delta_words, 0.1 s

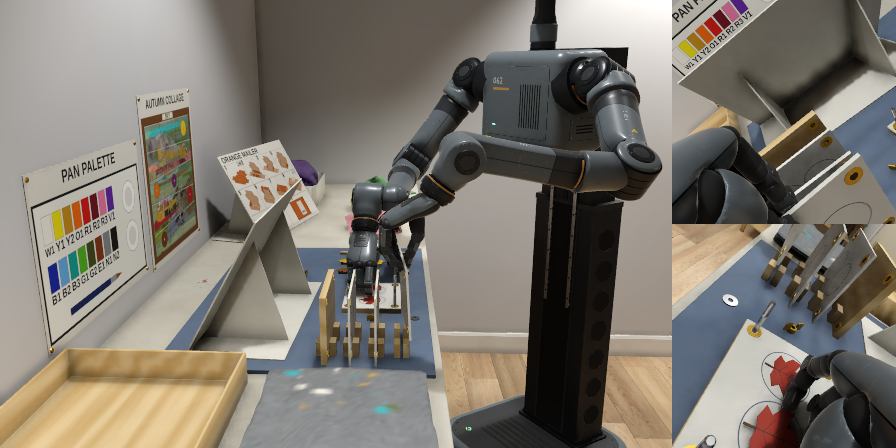R 66 535 1418, 5 100 7, -28 8 -96, 27, tips 17 17 108, 27 76 108, 6 44 72, -13 40 64. L 115 371 1135, 0 100 1, 100 0 -10, 0, tips 17 -39 124, 24 -53 126, 6 -53 124, -13 -51 121. Base. Camera 557, -1 26 97, 100 2 0

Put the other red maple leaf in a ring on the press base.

R down 1 tipaway 0 open 3t500499500i500501500m500500501r500500500 L right 0t506463479i498525488m500507497r501506497 B500500500
